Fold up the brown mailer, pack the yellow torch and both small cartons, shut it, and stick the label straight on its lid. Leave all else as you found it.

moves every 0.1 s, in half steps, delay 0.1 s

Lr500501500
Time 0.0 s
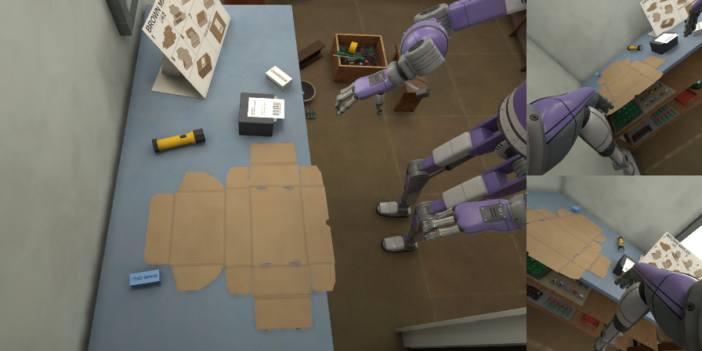C563 R576698407500600500400500500096t515488623i521606624m504606625r487607622e633674472 L613682315500600500600500500096t515512623i521394624m504394625r487393622e698674299

R493500500500486500500t500505501i500495501m500495500r500495500 L486510515501502506500t500494501i500506501m500506500r500506500
R481500499500466500500 L462528538501506518500t500489501i500511501m500512500r500512500
R470500501500452500500i500495501m500495500r500495500 L447542560502508527500t500488501i500512501m500512500r500512500
R469500499498448501500t500505500i500496500m500495500r500495500 L448546574504510530500t500487500i500512500m500512500r500512500
R469500499498446501500t500506501m500499500 L456548583504510530500t500488500i500511500m500512500r500512500
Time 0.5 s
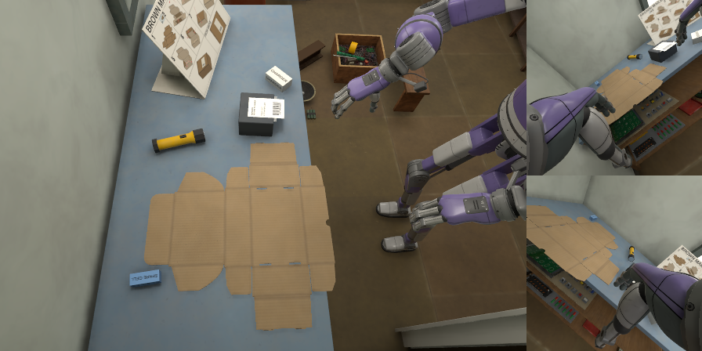C563 R572699407500600500403500476092t515493624i521600625m504601625r488601622e633672475 L605688324487599502599513496079t515500624i521407626m504406625r488406622e698679303

R469500499498446501500t500519502i500490501m500495500 L465548592502510531500t500488500i500511500m500512500r500512500
R469500499498446501500t500505501i500498501m500498500 L475542597502510531500t500488500i500511500m500512500r500512500
R469500499498446501500t500496499i500502500 L483534602504510530500t500489500i500511500m500512500r500511500
R469500499498446501500i500504499 L492524602504510530500t500497500i500502500m500501500r500505500
R469500499498448501500 L498514600504510530500t501484497i500509498m500505499r500504500
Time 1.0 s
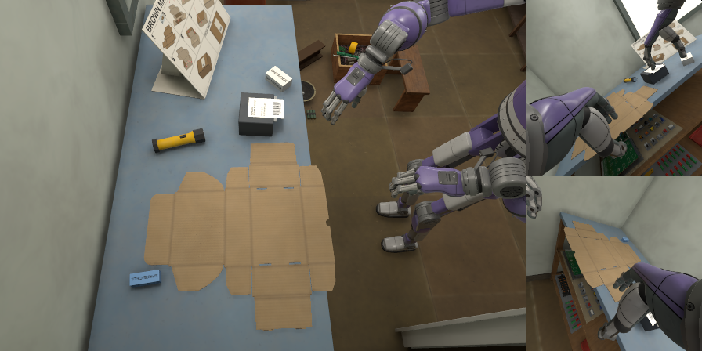C563 R564699407500600499425499434081t515500625i521596626m504597625r488598622e629666480 L597699348462592506592538488043t515482624i521425626m504425625r488424622e704690321

R468500497498446501500 L500512599504510530500t500498500i500503500m500503500
R468500497499446503500 L492514595504510530500t500497500i500504500m500502500
R476500498501458502500 L492516569503508521500t501486497i500510499m500506499
R488500500500480500500 L496508533502504511500t500502500i500499500m500501500
hold
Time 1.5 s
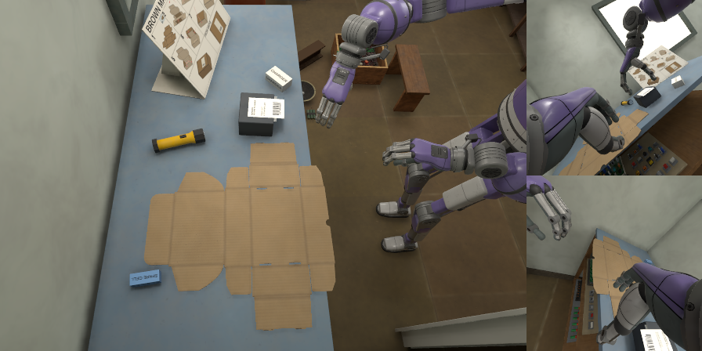C563 R557699407500600498459498409085t515497624i521596625m504597625r488598622e623659475 L596701370443581512579559483022t516469623i521434625m504430625r488427622e712694340

Lt499510502i500494501
L499500498
hold
R500504500 L499502498
R503520501e500522500 L502516499501500497500e500506493
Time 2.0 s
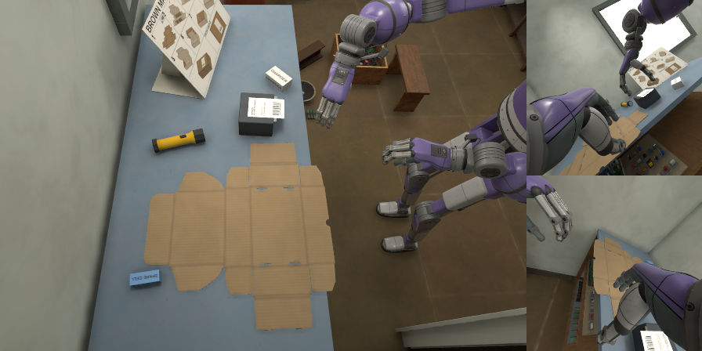C563 R557699407500600498459498409085t515497624i521596625m504597625r488598622e623659475 L596702370443581512579559483036t515479624i521428626m504428625r488427622e712694340

R504542500501500497500e497552499 L504536500e502520492
R506560499e495578499 L504554500501500497500e503534494
R500556500e493582500 L500556500e502540496
R498546501e494572501 L498548501e501540497
R498540501e492566502 L498542501e499540498
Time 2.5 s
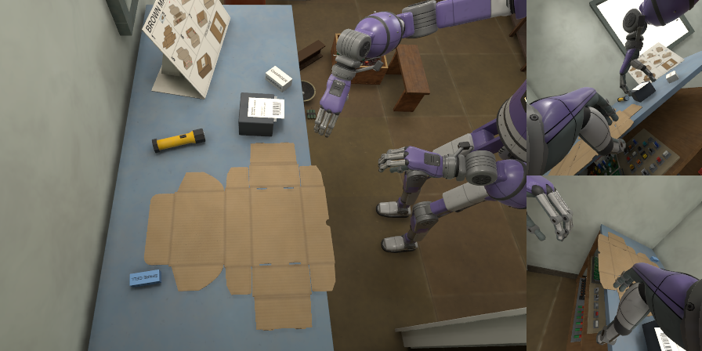C563 R558711407501600499459499409085t515497624i521596625m504597625r488598622e623673474 L596713370444582513580557483036t515479624i521428626m504428625r488427622e713700339

R497536499e491562501 L500538500e499542498
R497530499e491558501 L499534498e499542498
R499530498e493558500 L497534499499500503500e497544499
R497518499499500503500e491550501 L496522500e495544499
R497506499e495532499 Le496528498
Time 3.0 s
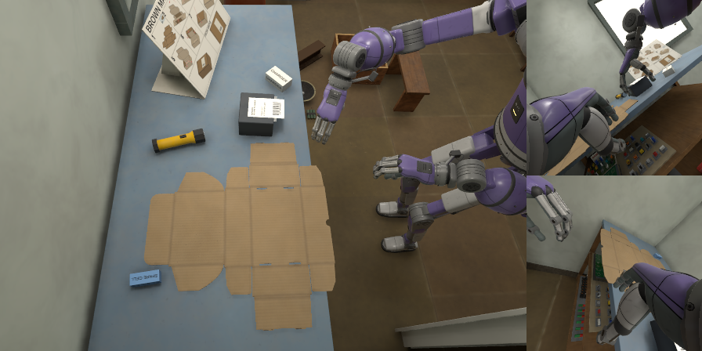C563 R557721406500600498459499409085t515497624i521596625m504597625r488598622e620692475 L596723370443581513579558483036t515479625i521428626m504428625r488427622e712713338

R498496501 L497498499
hold
L500502500500500500500
hold
hold
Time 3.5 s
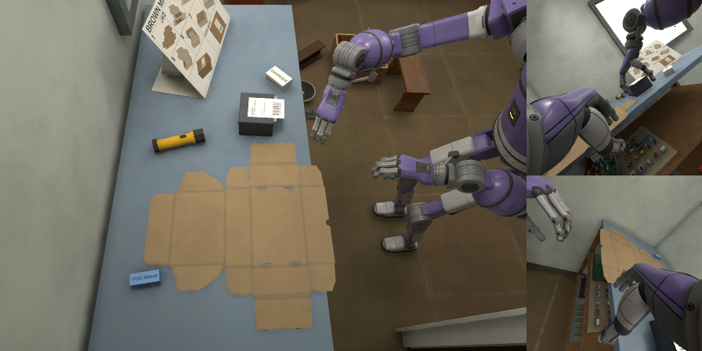C563 R557720407500600498459498409085t515497624i521596625m504597625r488598622e620693475 L595723370443581513579559483036t515479625i521428626m504428625r488427622e711714338

B506501504
B518504513
L497504499 B533508523
B546511532
B555514538
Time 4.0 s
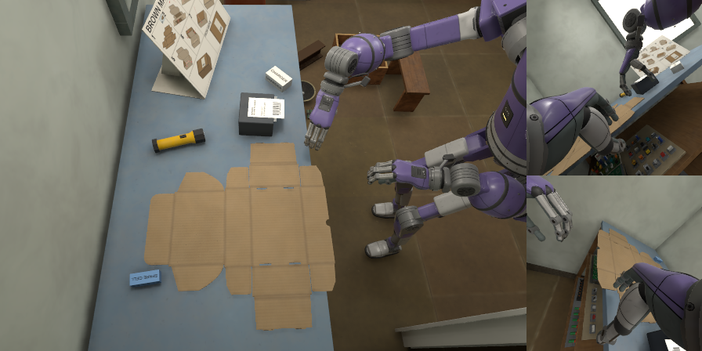C563 R549720399500600498463498407085t515497624i521596625m504597625r488598622e611693471 L589723364442581510580559486036t515479625i521428626m504428625r488427622e707714337

B560516542
B562516544
B560515543
B554514538
B545512532
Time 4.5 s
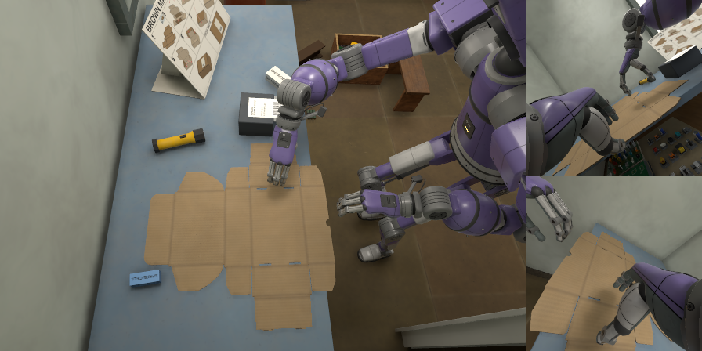C563 R520720368500600498477498403085t515497624i521596625m504597625r488598622e573693449 L565723340442581501581558498036t515479625i521428626m504428625r488427622e687714331

B535509525
B521505515
hold
hold
hold
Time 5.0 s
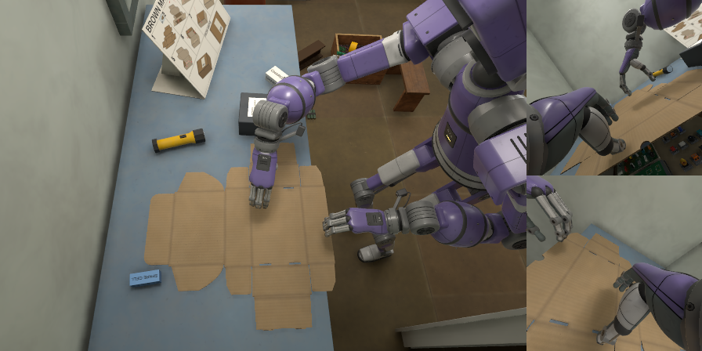C563 R510720354501600498483499401085t515497624i521596625m504597625r488598622e554693435 L556723328442581498581558503036t515479625i521428626m504428625r488427622e677714326

hold
hold
hold
hold
R501528495 L501520497
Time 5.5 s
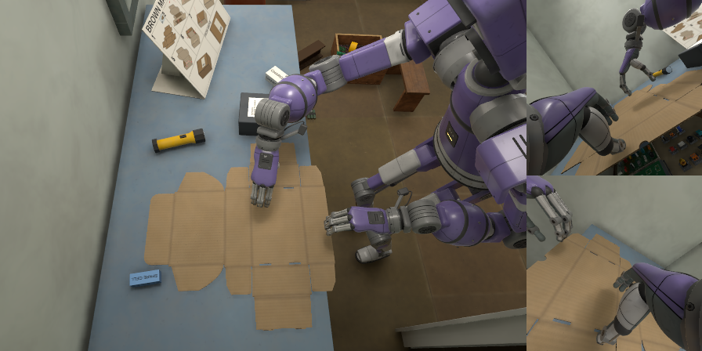C563 R511720355500600498483498401085t515497624i521596625m504597625r488598622e554693436 L557723329441581498581559503036t515479625i521428626m504428625r488427622e678714327

R501556490 L497538495
R504562491501498502500 L497548495
R502550496 L497546495
R502540499 L491536496
R500536500 L481524495
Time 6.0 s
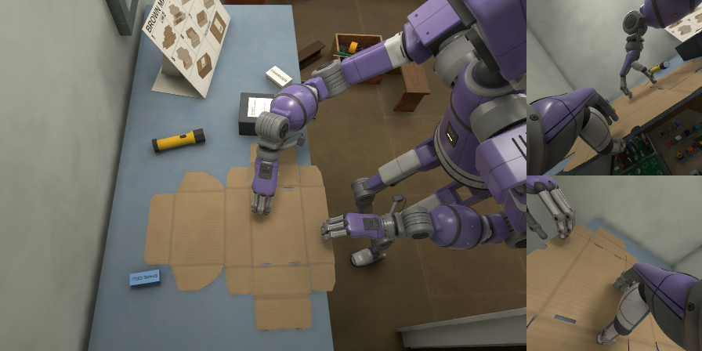C563 R511732353500600499484499401085t515497624i521596625m504597625r488598622e557696435 L556733328442581498581559503036t515479625i521428626m504428625r488427622e678714327

R499520498 L473510497
L471502498
L474478499501498495500
Rt500503501 L478454499500498488500
Rm500502501 L468434497501500481500
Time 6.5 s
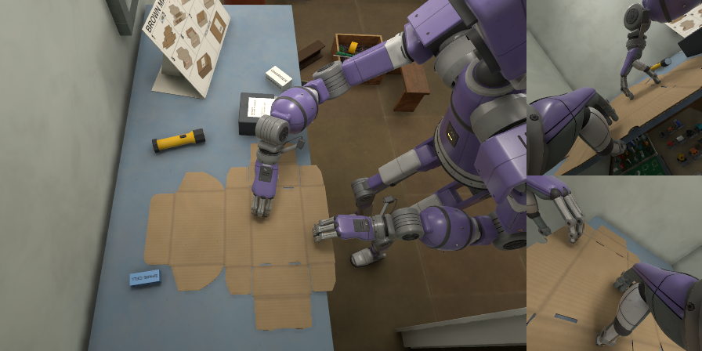C563 R511734352499600498484498401087t515495624i521596625m504596625r488598622e558697434 L551732327443582498582557504040t515482625i521428626m504428625r488427622e672717326

Rt499503501 L450424497502500476500t501495499
Rt499503501 L426432496502500471500t501492499
L413450497502500471500t503489499e333512458
Rt499503500 L406476497502500476500t503488499e347492452
R502516503 L404498493501500478500t504487499
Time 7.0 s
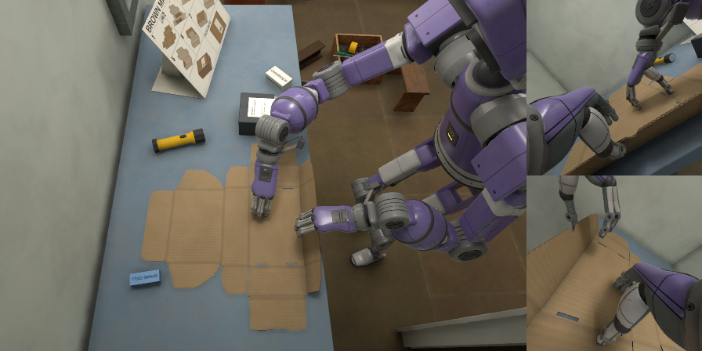C563 R511734352499600499483498401086t515496625i521596625m503597625r488598622e558697434 L534718326465594498593535504041t513484625i521428626m504428625r488427622e635722317

Rt500504500i500498500m501499500 L410528496501500481500t504487499
Rt501509501i500495501m501497500 L422546497502500483500e427482489
Rt501511502i500495501m501496500 L451538498500500488500t503491499e458486487
Rt501508501i500498500m501497500 L480516498t503493499
Rt501505501i500501500 L494512501
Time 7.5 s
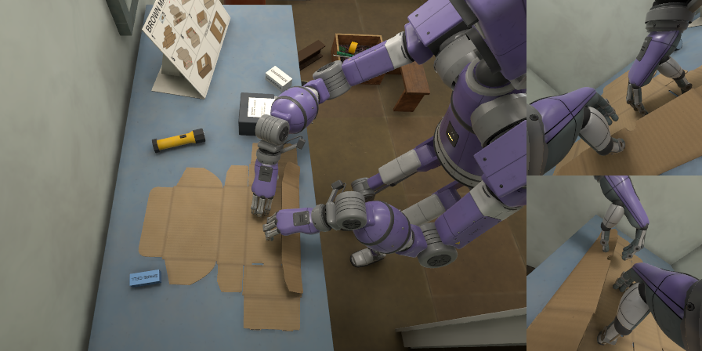C563 R511734353499600499484499401082t513498624i521593626m504596625r488598622e558697434 L519724326477597499597523504035t514478624i521428626m504428625r488427622e618718314

Rt502504501
Rt502502501i500502500m500500501 L493510500500502504500t503496499i500498500m500497500r500498500
Rt502502500 L487506498501508513500t503502500i500492500m500492500r500492500
Rt502501500 L486500496500514521500t504509500i500487500m500487500r500487500
Rt502502500m500501500 L511484491500514516500t503514500i500484500m500484500r500484500
L543472482500512507500t503520500i500483500m500483500r500483500
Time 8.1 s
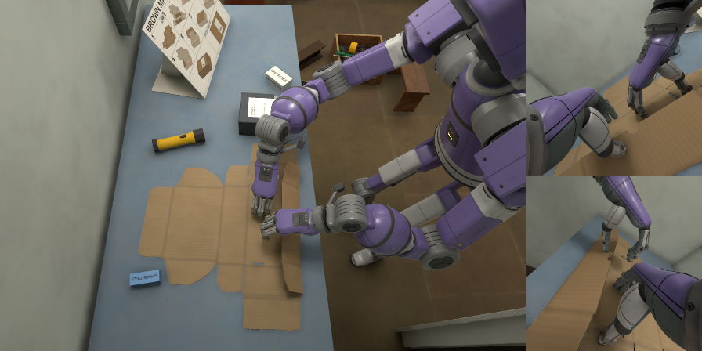C563 R511734353499600499484498401083t513497624i521595626m504595625r488598622e558697434 L518723325471596500596529499051t516486624i521420626m504420625r488419622e620718312

Rt502502501i500501500 L565476465499518503500t501520499
L570490448501524502500t499515499
L561504433500532500500t498504499
L546514427500538500500t497497500
L534524427501542497500t498494501e544448419
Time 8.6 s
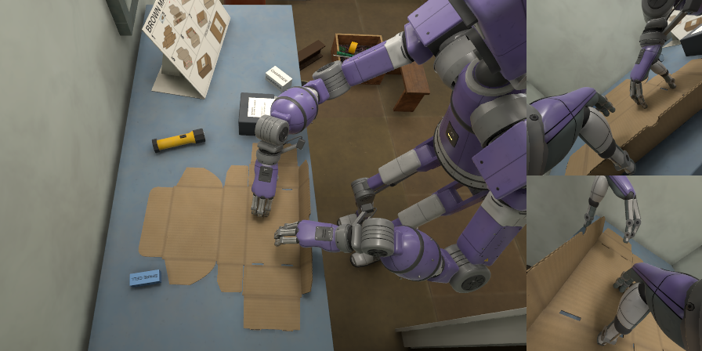C563 R511734352499600499484499401084t513497625i521596626m504595625r488598622e558697434 L531719316468595506593532482091t517509624i521403626m504403625r488403622e634714297

Rt502504501i500499500 L527532434500540496500
Rm500501501 L521540440498540492500
Rt502505501i500499500 L514540448496538493500
Ri500499500 L500528461497530495500
L483510475498520497500
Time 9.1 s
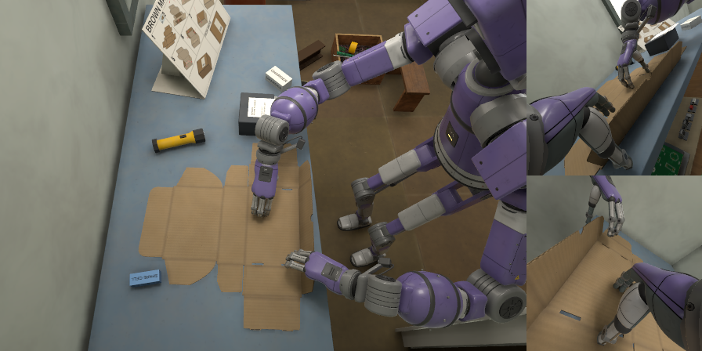C563 R511734352499600499484499401083t514497625i521595626m504595625r488598622e558697434 L538727299476596514582528450085t516504625i521403626m504403625r488403622e640702281

L468494488498510497500
L460488498
L454486501499502498500
L452488500499504498500
Rt501504500 L446494503498510497500
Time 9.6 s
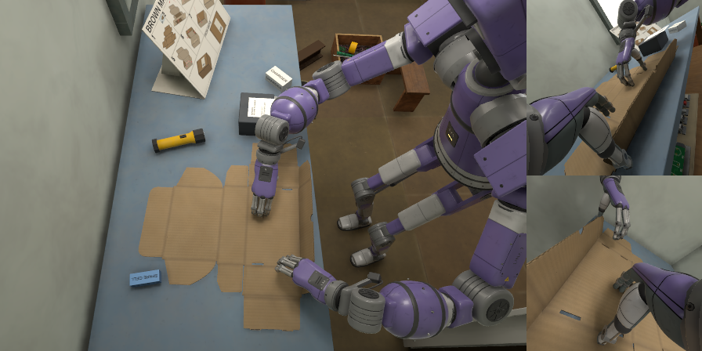C563 R511734353499600499484499401083t514497625i521594626m504595625r488598622e558697434 L531727296479597515577526442085t516504625i521403626m504403625r488403622e629700280

L440498512497514495500
Ri500501500 L437500527493520492500t499499500
Rt502503501 L443498542491524492500
L457494557491526492500
Rt502502501i500501500 L473492566491524492500t498498500
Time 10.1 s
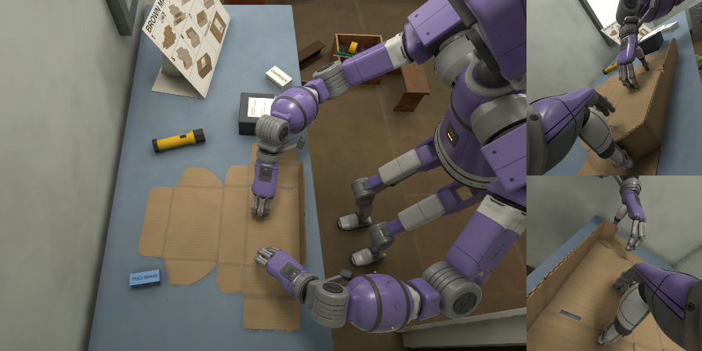C563 R511734352499600499484498401084t513497624i521595626m504595625r488598622e558697434 L517726302487598514569519430086t516504625i521403626m504403625r488403622e609696284

Rm500502500 L493492571491514492500
L509496571491504492500
Rt501504500i500499500m500501500 L526502568491500492500
Rt501505500i500498500 L538508561491500492500t501499500
L550518550491500492500
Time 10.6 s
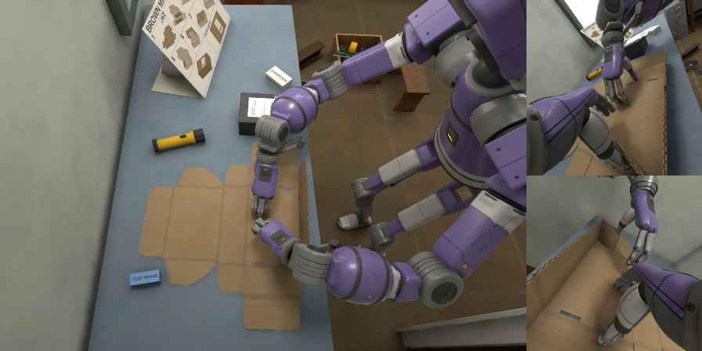C563 R511734352499600499484499401084t514497625i521596626m504595625r488598622e558697434 L517724319495600506562508422085t513503624i521403626m504403625r488403622e602695289

Rt501504501 L553524536492500493500t502498500
Ri500501500 L537518520495500496500
Rt501503501 Lt503499500
Rm500501501 Lt503500500
Rt501502501 Lt503501500
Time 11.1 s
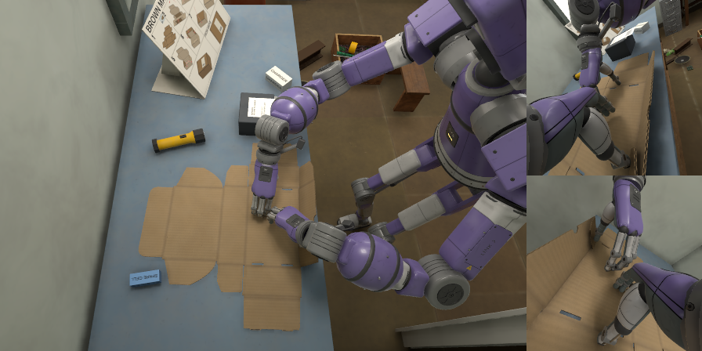C563 R511734352499600499484499401084t514497624i521595626m504595625r488598622e558697434 L527728327499600500562500422083t514502624i521403626m504403625r488403622e608699288

hold
Rt501502500 Lt503501500
Rt501503500
Rt502506500i500498500m500501500 Lt503502500
Rt501505501i500499500
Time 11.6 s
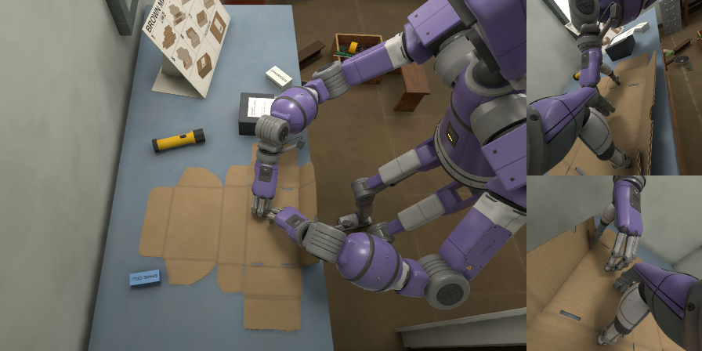C563 R511734352499600499484498401084t514496624i521595626m504595625r488598622e558697434 L527728327499600500562501421084t515502624i521403626m504403625r488403622e608699288

Rt501504501
Rt501503501i500501500
Lt501501500
Rt501502501i500501500 L491494496
Rm500501501 L474478487504500502500
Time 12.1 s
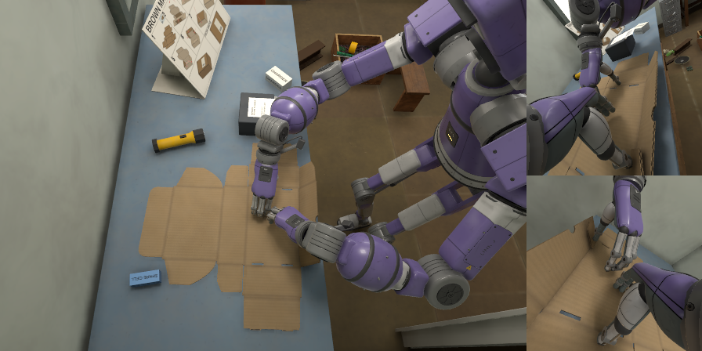C563 R511734352499600499484499401084t514497624i521595626m504595625r488598622e558697434 L526728327499600500562501422085t516503624i521403626m504403625r488403622e608699288

Ri500501500 L460458475507500505500
Rt502503500i500499500 L457444462508500507500t500501500
Rt502506500i500498500m500500501 L460438451508500507500t499500500
Rt501508500i500497500 L465440439509498508500
Rt501506501i500499500 L468450428508490507500
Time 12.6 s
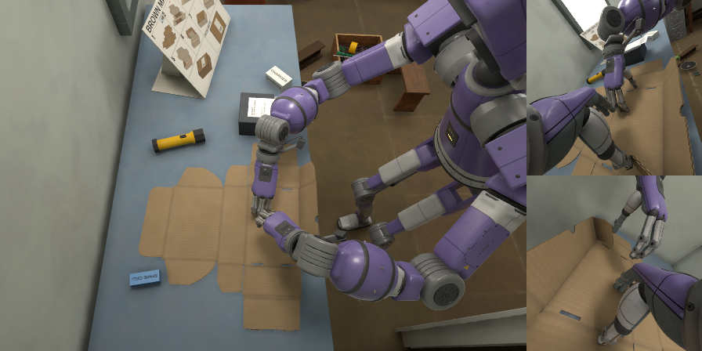C563 R511734353499600499484498401083t514497624i521594626m504595625r488598622e558697434 L517715318495600507562508422086t516504624i521403626m504403625r488403622e601693287

Rt501505501i500501500 L474476423504478502500
Rt501503501m500501500 L476500431499468498500
L478514446495462496500
Rt501502501i500501500 L479520459493460492500
L480522465492460491500
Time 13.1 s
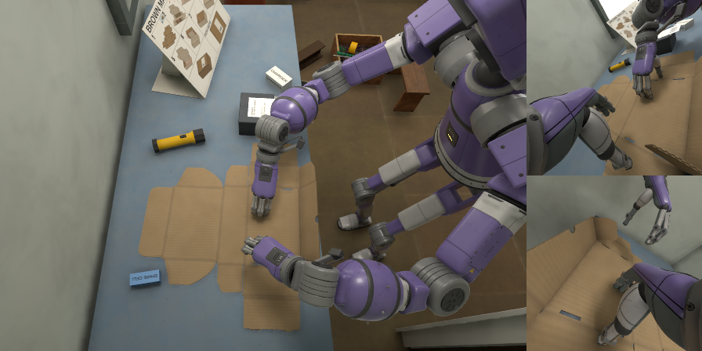C563 R511734352499600499484498401083t514497624i521595626m504595625r488598622e558697434 L511712302493600506578509438086t515504624i521403626m504403625r488403622e600689284

L479522468492460491500
Ri500501500 L480522470492462491500
Rt501503500 L479522468492462491500
Rt501504500i500499500 L479522468491462492500
Rt501505500m500501500 L479522468491462492500
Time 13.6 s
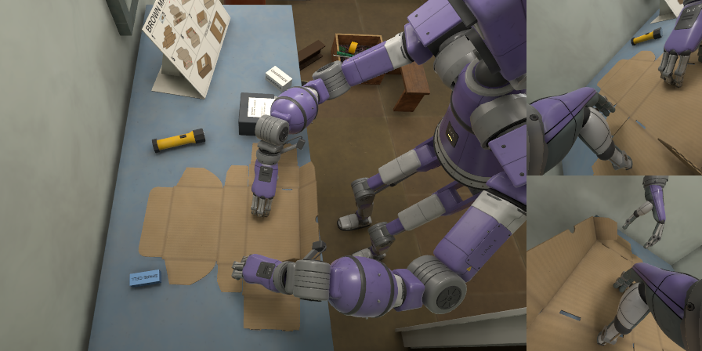C563 R511734352499600499484499401084t514497624i521596626m504595625r488598622e558697434 L506717293501600499595498469086t515504624i521403626m504403625r488403622e599688285

Rt501504501 L479522468492462491500
Rt501503501 L479522468492462491500
Ri500501500 L478526466492462491500
Rt501502501 L481536472493466492500
L485548481494476494500
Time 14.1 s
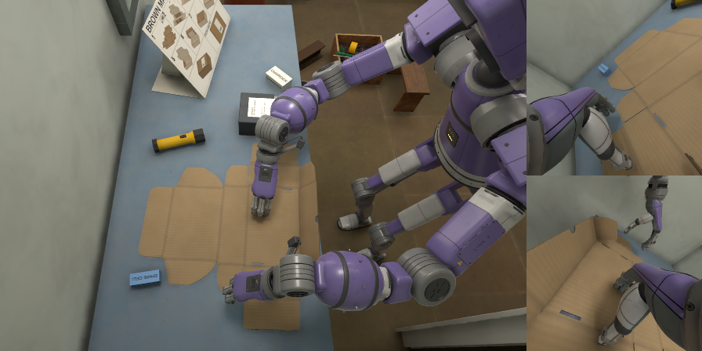C563 R511734352499600499484499401084t514497624i521595626m504595625r488598622e558697434 L501723285511599494599489503086t515504624i521403626m504403625r488403622e593687288

Rm500501501 L491552492496486498500
Rt501503500 L496540500497494499500
Rt501506500i500498500m500500501 L501526509
L499510519
L498500520
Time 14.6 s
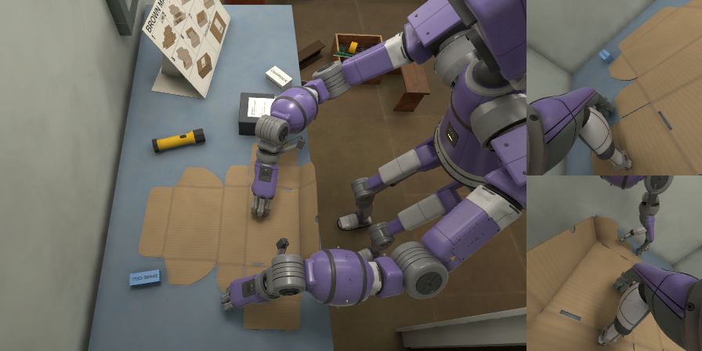C563 R511734352499600499484499401083t514497624i521594626m504595625r488598622e558697434 L500733284513599493598488512086t515504624i521403626m504403625r488403622e591689292

Rt502504501i500501500 L498496513
Rt501503501m500501500 L500488507
L498474508497504499500
Rt501503501i500501500 L499462510496510500500i503501500
L498458513496522500500
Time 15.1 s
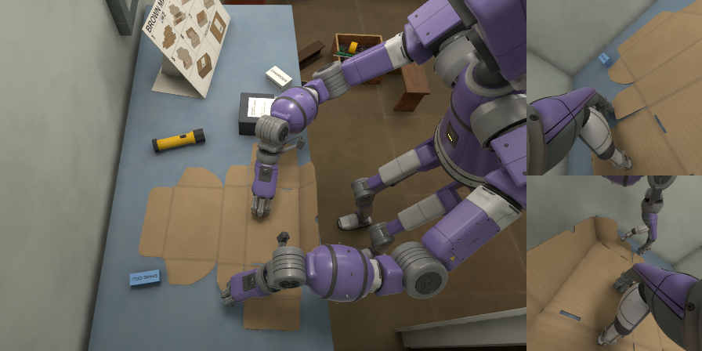C563 R511734352499600499484499401084t514496624i521595626m504595625r488598622e558697434 L500729287513599491599488512086t515504624i519403625m504403625r488403622e591689292

Rt501502501 L498460517496532500500
Rt501502500 L497464518496538500500i504502500
L498474520497540499500
Rt501503500 L498480524499540498500
L498490529500540500500i505501500
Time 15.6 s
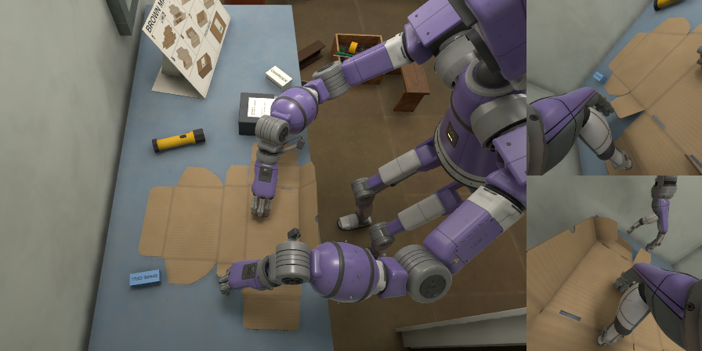C563 R511734352499600499484499401084t514496624i521596626m504595625r488598622e558697434 L499719289508598483598489485086t515504624i518403625m504403625r488403622e591685290

L498498533501540502500
L498506536501540502500i506500501
Rt502502501 L498512536502542499500
L496520537501542497500i507499501
L494530534499540494500i506500501
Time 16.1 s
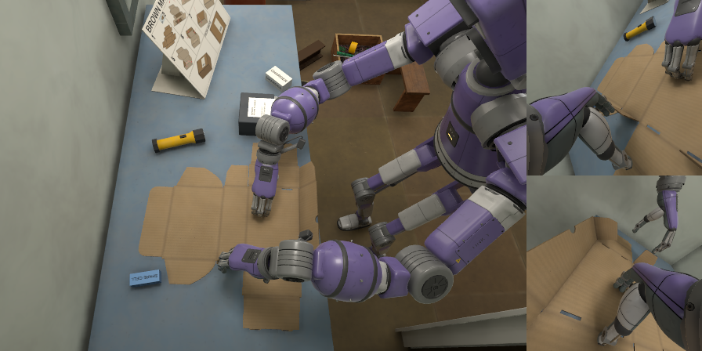C563 R511734353499600499484499401084t513497624i521596626m504595625r488598622e558697434 L498715297497598483589495454086t515504624i521403625m504403625r488403622e591685289

L492536530497540490500
L491538524495538491500i501507502
L491540521496538493500i498510502
L491544517495538496500i497512502
L487542517496538498500i497506501
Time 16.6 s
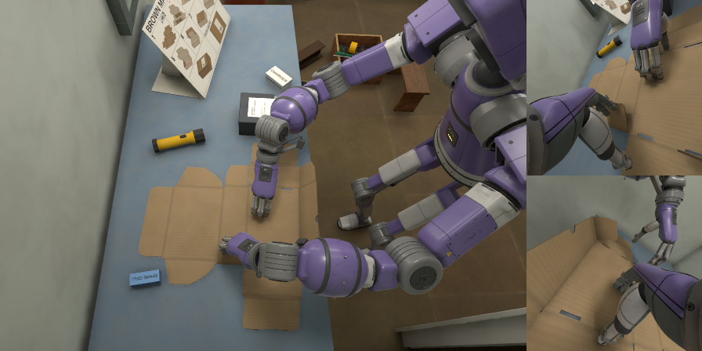C563 R511734352499600499484499401084t514496624i521596626m504595625r488598622e558697434 L496723305494598484568492427085t515504624i525405626m504403625r488403622e586684294

L486544512498536497500
L487538510499530498500i498500500
L493522504499516498500
Li498497499
Li498495499
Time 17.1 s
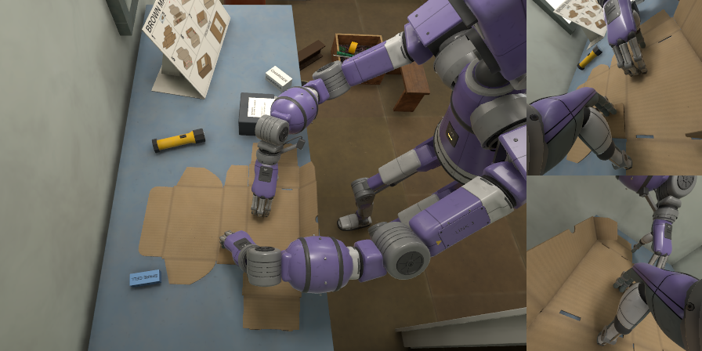C563 R511734352499600499484499401084t514496624i521596626m504595625r488598622e558697434 L494730307491598484549491413082t515504624i522409626m504403625r488403622e579679300

Li499494499
R502498503499502498500 L497496495i499493499
R505464504499504498500 L498470489497500499500i499492499
R518430508497512499500t501502500 L499444478
R545414518497530502500t500499500i500501500 L500432461
R569430527498546501500 L505442453502502499500i501501500
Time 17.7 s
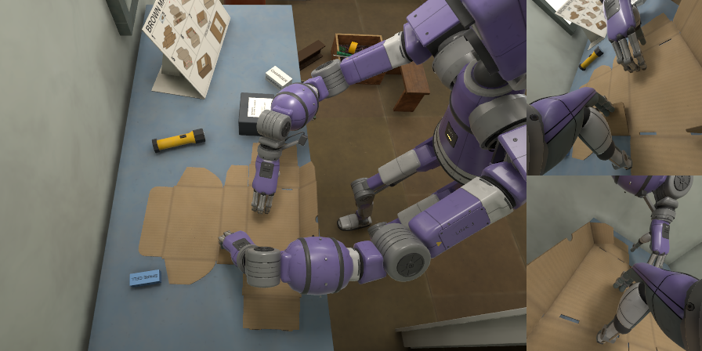C563 R512726353499600499480498402083t515498625i521596626m504596625r488598622e557696436 L493724305491598483548489413086t515504624i520401625m504403625r488403622e579677299

R579446533497556499500 L512452461505508497500i501502500
R584466534497560499500 L526478489509518495500
R589492534498560501500 L542520533514528492500
R587516535497560502500 L555554563518534487500
R577540534494556506500 L555566572520536486500
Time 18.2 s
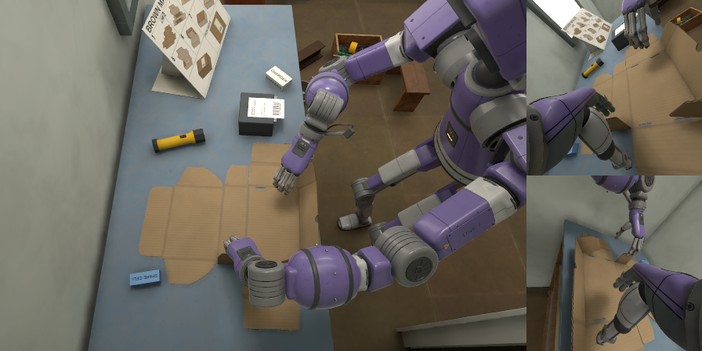C563 R532715361497600497438495422085t515497625i521597626m504596625r488598622e566703445 L498717301493599490537494407086t515504624i521403625m504403625r488403622e579673295

R555560528487544514500 L544564560515530489500
R527576519482526524500 L524560534509516495500
R500568512482508524500 L510552513503506498500
R475538510490500515500 L502544503
R460508507 L498532501
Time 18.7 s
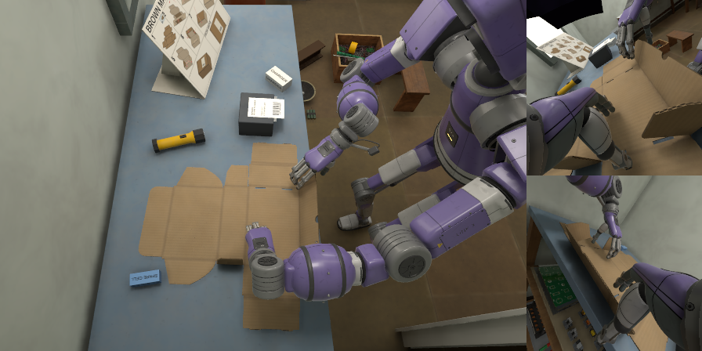C563 R542729367480597486419475447085t515497625i521597626m504596625r488598622e587713457 L508733313499600502517502402086t515504624i521403625m504403625r488403622e580681300

R457490506500498500500
R458486503e466480506
R456486504502496499500e466480506 Lt498498501
R453486502502494499500e467480503 Lt498497501m499499501
R446490499502492496500t500500499e462480499 Lt497497500
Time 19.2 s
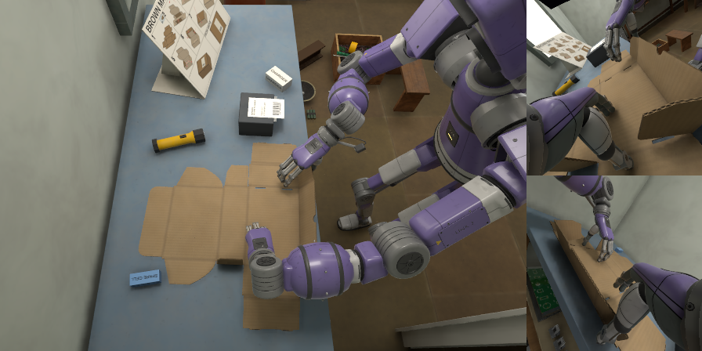C563 R533727368479597486420475446085t515497625i521597626m504596625r488598622e582709458 L508734314499600501517502401087t517505624i521403625m505404625r488403622e580681301

R437494488504488495500 Lt497497500m498499501
R434498473507480492500 Lt496497500m498499501
R440496456507476492500t499501500 Lm498499501
R454494441507474492500
R473492430508478491500t499503501 Lt496496500
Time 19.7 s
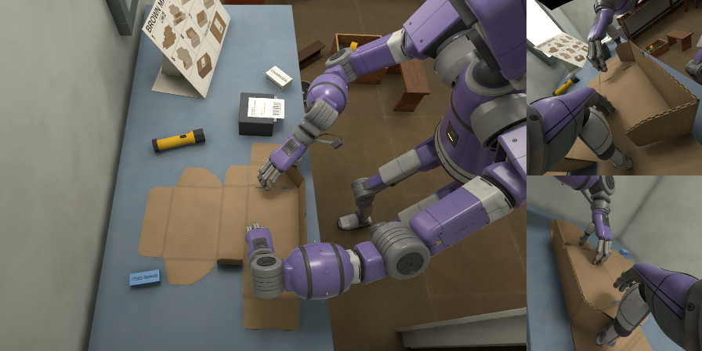C563 R518725363487598488428482432087t516495624i521597626m504596625r488598622e566702451 L508734313499600501517502402086t516504624i521403625m504403625r488403622e580681301

R493492423509486492500
R511496422509494492500
R528504428509500492500 Lt496496501
R538510439511502491500t500502500 Lt495495501
R550520450511500491500 Lm499499501
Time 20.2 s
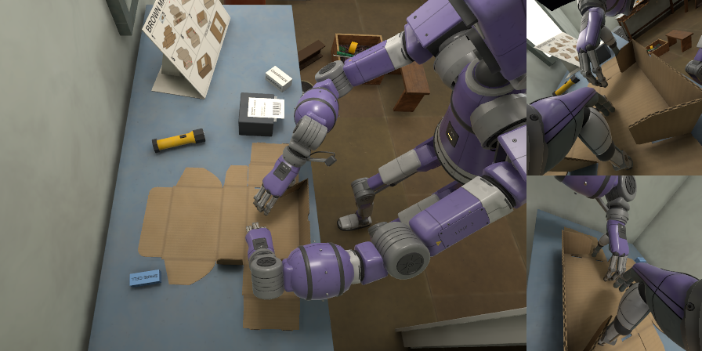C563 R519725345495600495434494426085t514497624i521597626m504596625r488598622e560700431 L508734313499600502517502402086t516504624i521403625m504403625r488403622e580681301

R546522464508500493500t502502500 L501518497t495495501
R527514482504500495500
R507506496 Lm499499501
Rt503499501
hold
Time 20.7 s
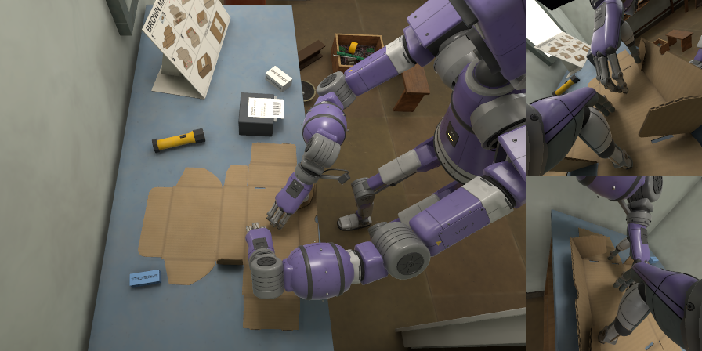C563 R527728339500600500433500425083t513499624i521597626m504596625r488598622e561701426 L508734313499600501518501402086t516504625i521403625m504403625r488403622e580681301

Rt503498500 Lt494495500m500499501
Rt503498500
hold
Rt503498500
hold
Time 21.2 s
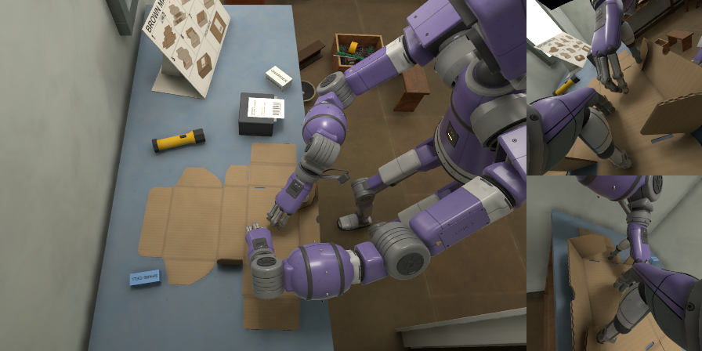C563 R527728339500600500434500425084t515498625i521597626m504596625r488598622e561701426 L508734313499600501518502402085t515503625i521403625m504403625r488403622e580681301

Rt502497499
Rt502497499 Lm499500501
R494498501 L502518499501500497500t497496500
R478482510497500502500e488488516 Lt498496500
R462464522493500504500 Lt500497500
R455448535492500507500
